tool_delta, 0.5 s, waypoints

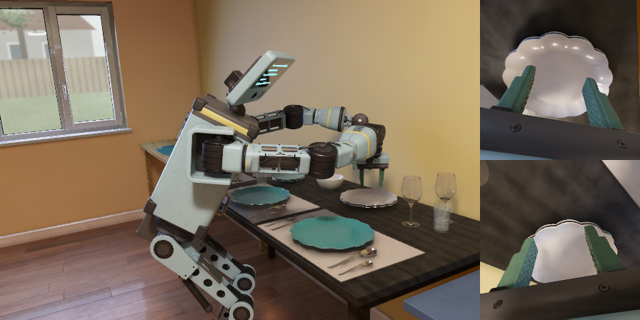R 484 428 1441, 4 98 20, -98 0 19, 58. L 529 427 1701, -3 98 -18, 99 0 -17, 58. Base. Camera 566, -1 21 98, 100 7 0

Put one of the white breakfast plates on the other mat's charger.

R499502499500500500500 L500499499500500500500 B520493529
